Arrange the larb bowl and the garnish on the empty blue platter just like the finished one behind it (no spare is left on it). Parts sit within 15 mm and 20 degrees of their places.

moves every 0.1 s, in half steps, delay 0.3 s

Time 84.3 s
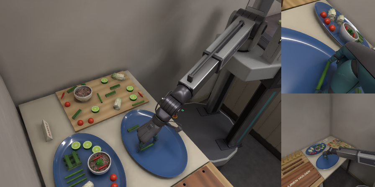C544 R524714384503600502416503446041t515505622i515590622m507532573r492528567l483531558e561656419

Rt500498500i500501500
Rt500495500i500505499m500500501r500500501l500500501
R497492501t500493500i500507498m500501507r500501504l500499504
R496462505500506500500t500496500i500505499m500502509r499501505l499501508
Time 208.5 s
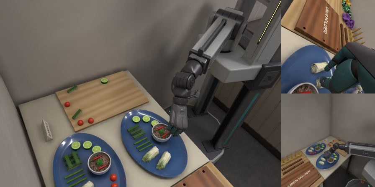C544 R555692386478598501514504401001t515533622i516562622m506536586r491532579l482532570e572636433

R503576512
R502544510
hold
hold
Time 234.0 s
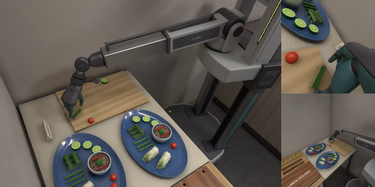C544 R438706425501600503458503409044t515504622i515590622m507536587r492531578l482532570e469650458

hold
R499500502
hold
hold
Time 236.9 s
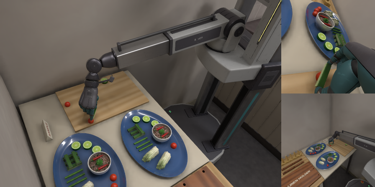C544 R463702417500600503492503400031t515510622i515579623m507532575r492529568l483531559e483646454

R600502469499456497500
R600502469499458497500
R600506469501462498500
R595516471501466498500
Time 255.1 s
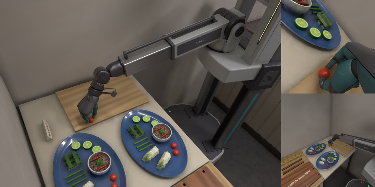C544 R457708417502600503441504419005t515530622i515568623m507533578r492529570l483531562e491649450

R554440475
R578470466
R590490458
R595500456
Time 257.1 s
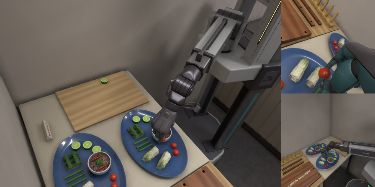C544 R543687376502600503441504420005t515530622i515568623m507533576r492529569l483530561e571632419

R523588488
R505590498
R499574502498500499500
R497542501
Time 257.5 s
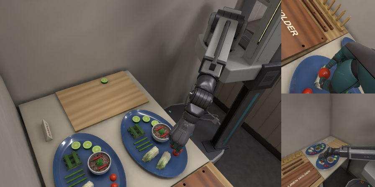C544 R558698369502600503441504420005t515530622i515568623m507533576r492529569l483530561e580643414

R497512501
hold
hold
hold
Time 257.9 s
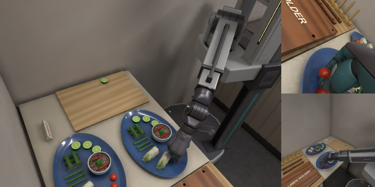C544 R558711369502600503441503420005t515530622i515568623m507533576r492529569l483530561e580652414

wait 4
R495510502t500503499i501497499r500500499
R495522502t501500500i500501500r500500499l500500499
R497520501t500499500r499500500l499500500
R497510501t500499500r499500500l500500501
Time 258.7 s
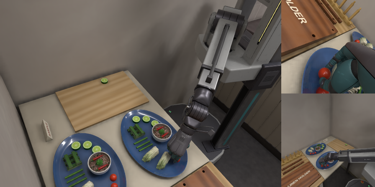C544 R558712369502600503441503420005t515530622i515568623m507533576r492529569l483530561e580653414

Rt500499500i500501500r500500501l501500501
Rt500498500r501500500l501500500
R497496501t500496500i500504500
R497488501t500495500m500501503r500500502l500500502
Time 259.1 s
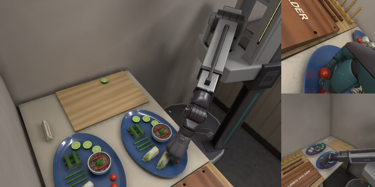C544 R558715369502600503441503420007t515529622i515569623m507533576r492529570l483530561e580655414

R499458502t500495500m500502506r499501503l500501506
R497426503m500502508r499501506
R492404508r499501503l500501505
R484396517m499501503r500501503l500502504
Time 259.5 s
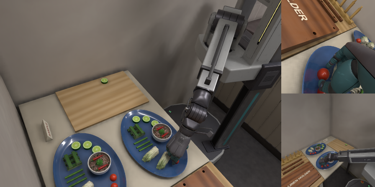C544 R558711369502600503441503420015t515524622i515573623m507534579r492530572l483530563e580652414

R466404533m499501503r500501502l500501502
R448422550l500501502
R433452565r500500501l500500502
R423480573
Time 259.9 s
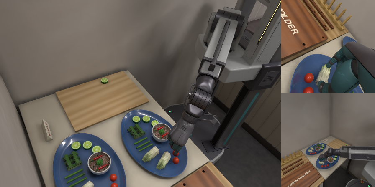C544 R554690372502600503441503420017t515522622i515573623m506535585r492531577l482532568e578634418

R424494572
R436498562
R462500538
hold
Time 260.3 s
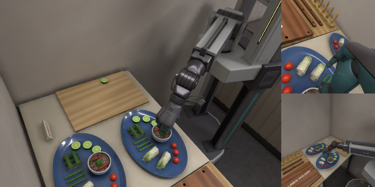C544 R539683387502600502441503419017t515522622i515573623m506536587r492531578l482532570e566629431

R497500501
hold
hold
hold
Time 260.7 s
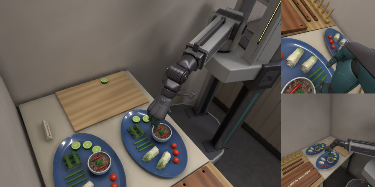C544 R535683392502600503441503419017t515522622i515573623m506536587r492531578l482532570e563629435

R497500501
hold
hold
hold
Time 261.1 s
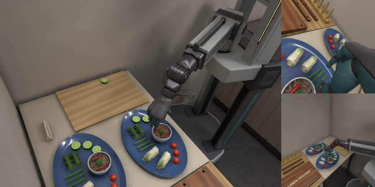C544 R535683392502600503441503420017t515522622i515573623m506536587r492531578l482532570e563629435

hold
hold
hold
hold
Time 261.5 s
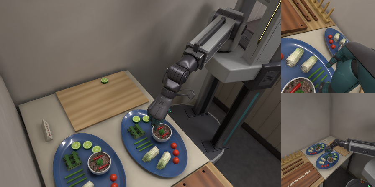C544 R535683392502600503441503420017t515522622i515573623m506536587r492531578l482532570e563629435

done
